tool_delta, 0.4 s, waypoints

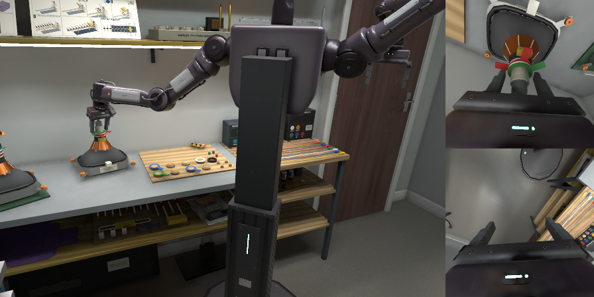R 616 155 1145, 0 100 0, -84 0 55, 110. L -587 454 1401, -25 94 22, -67 0 -74, 61. Base. Camera 661, 1 36 93, 100 -3 0

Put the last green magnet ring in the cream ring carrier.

R500500500500500500500 L499499445500490500500 B500500500
